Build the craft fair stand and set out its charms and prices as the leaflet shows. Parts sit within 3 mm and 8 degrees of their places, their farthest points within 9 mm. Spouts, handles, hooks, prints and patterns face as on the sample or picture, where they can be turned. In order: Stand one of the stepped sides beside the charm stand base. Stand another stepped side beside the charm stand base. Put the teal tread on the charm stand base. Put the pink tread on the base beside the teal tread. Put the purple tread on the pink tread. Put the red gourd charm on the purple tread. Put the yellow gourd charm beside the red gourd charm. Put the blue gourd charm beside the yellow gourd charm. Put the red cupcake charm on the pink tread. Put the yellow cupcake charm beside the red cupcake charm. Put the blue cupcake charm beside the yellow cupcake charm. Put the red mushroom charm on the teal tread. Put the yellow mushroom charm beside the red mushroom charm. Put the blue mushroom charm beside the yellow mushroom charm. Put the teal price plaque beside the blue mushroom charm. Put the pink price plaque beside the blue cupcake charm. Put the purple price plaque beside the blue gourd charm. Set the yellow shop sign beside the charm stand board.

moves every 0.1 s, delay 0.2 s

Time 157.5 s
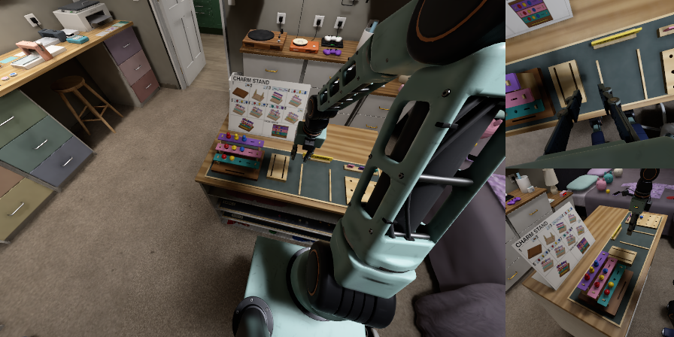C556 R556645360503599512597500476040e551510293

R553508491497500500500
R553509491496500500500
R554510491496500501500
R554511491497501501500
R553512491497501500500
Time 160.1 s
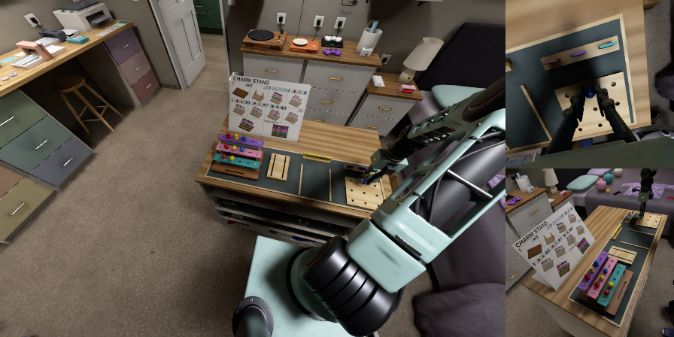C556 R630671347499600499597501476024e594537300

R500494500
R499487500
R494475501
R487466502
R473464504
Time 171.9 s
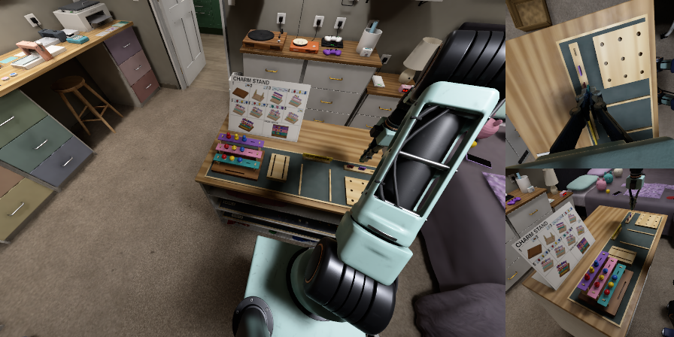C556 R621649364501600500477500403003e572530310

R447495502
R447496502
R446497502500500501500
R447498502e479490493
R448499502
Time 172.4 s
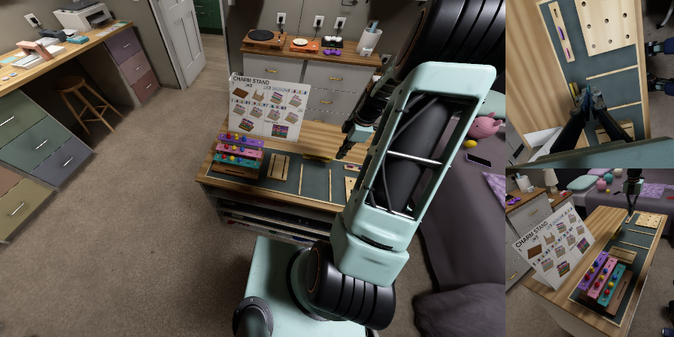C556 R592645365501600499476499403003e556520307

R447500503
R446501503
R447501502
R447502502
R447503502
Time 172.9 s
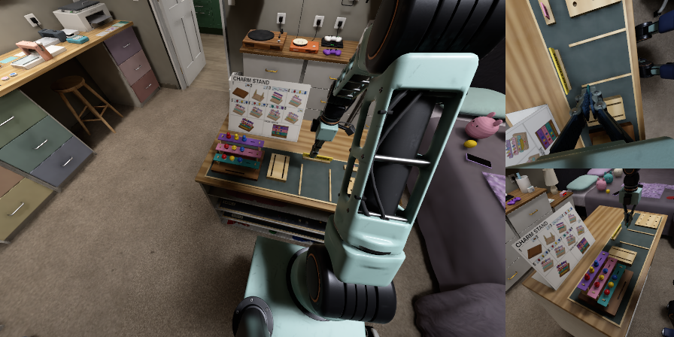C556 R563645367501600499476499403003e543516305

R446504502
R447505502
R448506502
R448506502
R447507502
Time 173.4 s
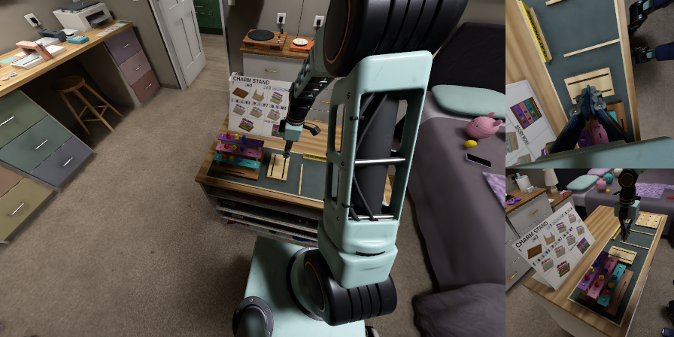C556 R534647368501600499476499403003e530516304

R448508502
R451510502
R456511501
R465512501
R475512501
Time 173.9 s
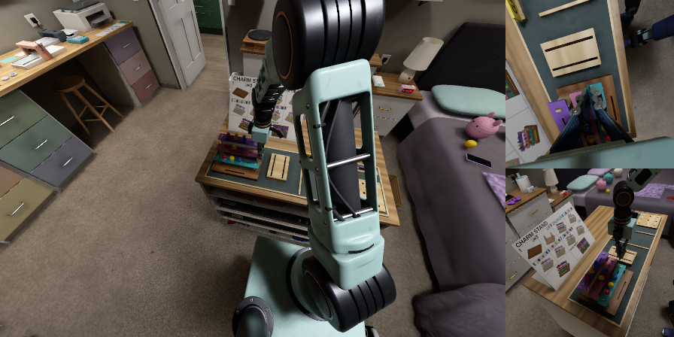C556 R506651369501600499476499403003e516521306

R487511501
R496509501
R500505500
hold
hold
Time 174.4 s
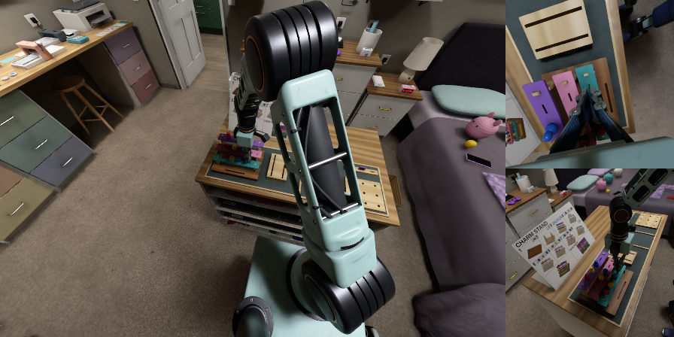C556 R494657370501600499476499403003e509526309

R500502500
R500503500
R500504500
R500505500
R500507500
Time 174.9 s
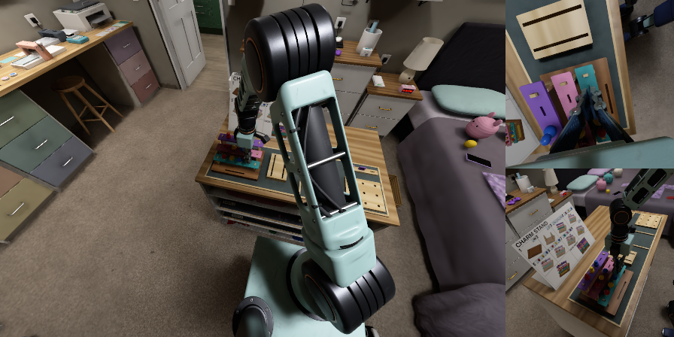C556 R494659369501600499476499403003e509526310

R500508500
R500506500
hold
hold
R500501500500500500510
